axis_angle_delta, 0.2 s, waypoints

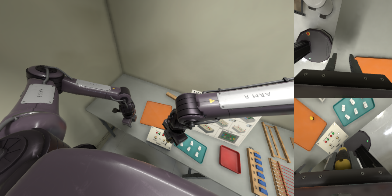R 323 -26 233, -1 1 -100, -68 -74 0, 33. L 377 240 98, 0 0 -100, 100 6 0, 35. Base. Head 20 50. Camera 129 28 755, 60 22 -77, 34 -94 0

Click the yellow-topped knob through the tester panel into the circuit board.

right position: -0.4 -4.8 0.0; rotation: -0.06 -0.01 -1.00 9.0; gripper: 0.0
left position: 2.9 -4.3 -0.2; rotation: -0.04 0.06 -1.00 1.0
base: 0.0 0.0 0.0
